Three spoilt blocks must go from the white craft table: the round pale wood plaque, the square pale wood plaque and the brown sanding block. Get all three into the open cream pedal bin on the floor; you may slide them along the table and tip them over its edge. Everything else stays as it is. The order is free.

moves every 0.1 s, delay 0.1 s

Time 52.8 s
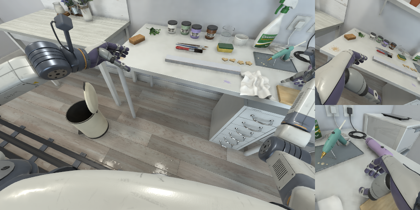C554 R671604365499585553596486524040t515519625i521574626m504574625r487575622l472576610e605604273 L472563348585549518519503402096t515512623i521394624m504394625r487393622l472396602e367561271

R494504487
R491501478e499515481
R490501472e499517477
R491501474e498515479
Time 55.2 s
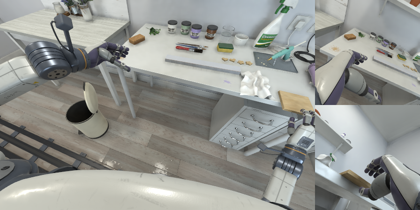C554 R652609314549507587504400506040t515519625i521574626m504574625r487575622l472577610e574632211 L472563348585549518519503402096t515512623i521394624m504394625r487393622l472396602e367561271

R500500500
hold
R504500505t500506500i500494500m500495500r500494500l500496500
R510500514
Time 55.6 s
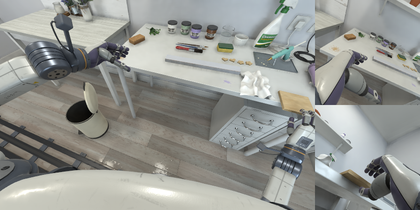C554 R653609314550507587504400506038t515520625i521573626m504573625r487573622l472576610e574632212 L472563348585549518519503402096t515512623i521394624m504394625r487393622l472396602e367561271

R514500520t500506500i500494500m500495500r500494500l500496500
R515500521t500506500i500494500m500495500r500494500l500495500
R511500515t500505500i500494500m500495500r500494500l500495500
R505500507t500505500i500494500m500495500r500494500l500494500
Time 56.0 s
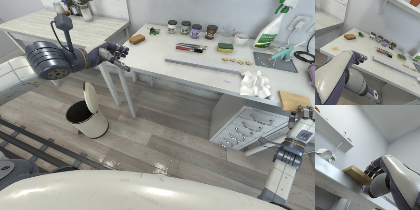C554 R658609321550506587504400505024t515527625i521566626m504567625r487566622l472570610e579632218 L472563348585549518519503402096t515512623i521394624m504394625r487393622l472396602e367561271

Rt500505500i500494500m500495500r500494500l500494500
R500500500t500505500i500494500m500495500r500494500l501494500
Rt500506500i500494500m500495500r500494500l501494500
Rt500506500i500498500m500495500r500494500l500494500
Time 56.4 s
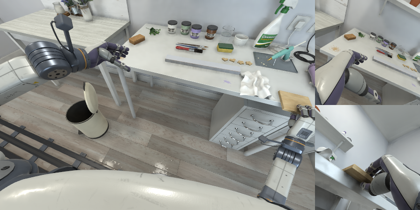C554 R659609322550507587504400506011t515533625i521559626m504560625r487558622l473563610e580632220 L472563348585549518519503402096t515512623i521394624m504394625r487393622l472396602e367561271

Rt500501499i500499499m500495500r500499499l500494500
Rt500503499i500498499m500499500r501498499l500493499
R497492498t501518494i499490497m500497498r501496499
R491476493499499501500t503531487i499483494m500494496r501496499
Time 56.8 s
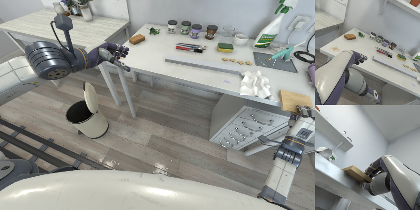C554 R659609322550507586504400506009t515533625i521558626m504558626r487557622l472554609e580632220 L472563348585549518519503402096t515512623i521394624m504394625r487393622l472396602e367561271

R482461485498499502500t504539480i499479491m500491495r500495498
R474451477497498504500i499477490r500495498l501499500
R466462470494497509500t503535482i500475489m501491496
R459485466490496515500t503533483i504473488l500499500
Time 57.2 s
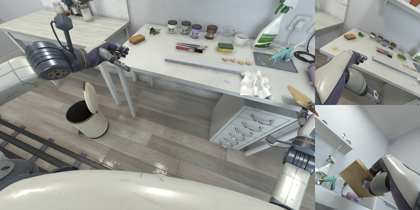C554 R651593315548512587508401510004t517538624i516560626m503556625r487553621l473553609e579631210 L472563348585549518519503402096t515512623i521394624m504394625r487393622l472396602e367561271

R456513469486496519500t501533484
R458534478484496521500
R463548488484497522500
R465554496484499521500
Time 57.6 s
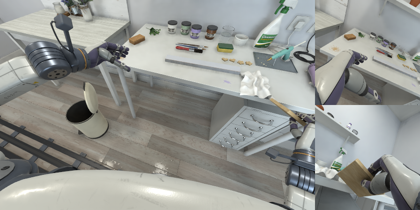C554 R633602304536541584533411530005t518538624i520559627m504557625r487553621l473552609e573624188 L472563348585549518519503402096t515512623i521394624m504394625r487393622l472396602e368561272

R465553501483501520500e483497491
R463553505482502520500
R461550508482503520500t499533483
R459548510481504519500e486510515
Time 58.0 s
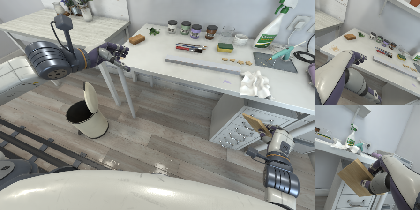C554 R618625304521568570557433548005t518538624i520559627m504557625r487553621l473552609e565623183 L472563348585549518519503402096t515512623i521394624m504394625r487393622l472396602e367561271

R461542511482504517500e499508515
R468532509485504513500e510506513
R479520506490503508500e511504510
R490509503495502504500e508502505
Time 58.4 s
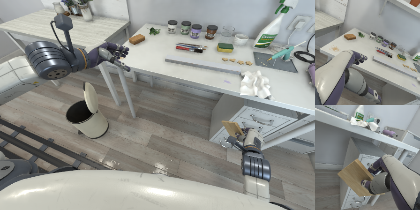C554 R602642308508586550572460557005t517538624i520559627m504557625r487553621l473552609e563627189 L472563348585549518519503402096t515512623i521394624m504394625r487393622l472396602e367561271

Re504500502
Rt498533483m501491495
hold
B500501500
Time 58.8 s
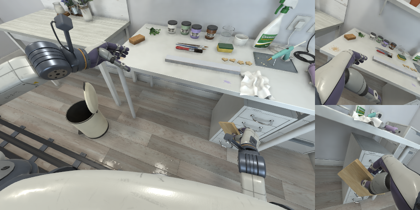C554 R601643308507587549573462557005t517538624i520559627m504557625r487553621l473552609e564627190 L472563348585549518519503402096t515512623i521394624m504394625r487393622l472396602e367561271

B501504503
B502511507
B504519513
Rt497533483r501497499 B506527519
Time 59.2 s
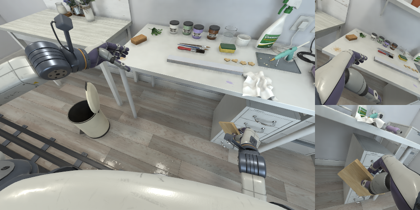C554 R601643308507587549573462557005t517538624i520559627m505557625r487553621l473552609e564627189 L472563348585549518519503402096t515512623i521394624m504394625r487393622l472396602e368561272

R499499500 B508535525
B510542529
B513549533
B516554538
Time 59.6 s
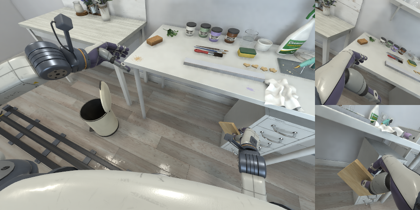C554 R601643308507587549573462557005t517538624i520559627m505557625r488554622l473552609e566627188 L472563348585549518519503402096t515512623i521394624m504394625r487393622l472396602e370561272

B519559541
Rt496532484i499473487m500490495l501499500 B522563544
B525566546
B528566548
